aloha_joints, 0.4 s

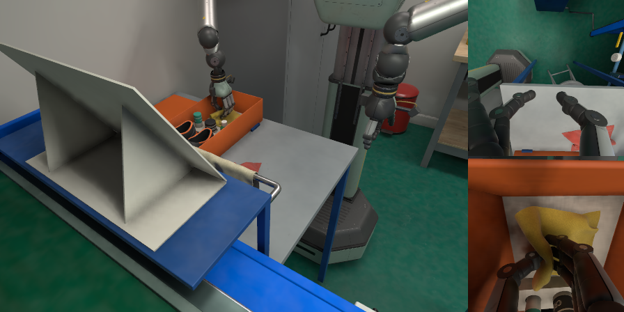R joints 83 71 -122 110 -51 -12 30, 380 -386 40, 0 6 -100, -7 100 6, 1, tips 0 -8 144, 23 7 146, 0 11 147, -23 7 146. L joints 104 44 -123 119 -64 -3 -21, 442 224 165, 1 0 -100, 100 -3 1, 33, tips 0 26 145, 23 -102 129, 0 -25 147, -23 -103 129. Torso joints 888. Base. Camera 1274 372 711, -62 -49 -61, -59 80 -5
[1.810, 0.770, -2.154, 2.073, -1.119, -0.049, -0.362, 0.26, 0.000, 0.026, 0.145, 0.023, -0.102, 0.129, 0.000, -0.025, 0.147, -0.023, -0.103, 0.129, 1.445, 1.236, -2.129, 1.914, -0.895, -0.205, 0.529, 0.01, 0.000, -0.008, 0.144, 0.023, 0.007, 0.146, 0.000, 0.011, 0.147, -0.023, 0.007, 0.146, 0.888, 0.000, 0.000, 0.000]

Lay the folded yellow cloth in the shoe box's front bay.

[1.810, 0.770, -2.154, 2.073, -1.119, -0.049, -0.362, 0.26, 0.000, 0.026, 0.145, 0.023, -0.101, 0.129, 0.000, -0.025, 0.147, -0.023, -0.103, 0.129, 1.440, 1.234, -2.130, 1.910, -0.890, -0.206, 0.527, 0.00, 0.000, -0.009, 0.144, 0.023, 0.008, 0.146, 0.000, 0.008, 0.146, -0.023, 0.009, 0.146, 0.888, 0.000, 0.000, 0.000]
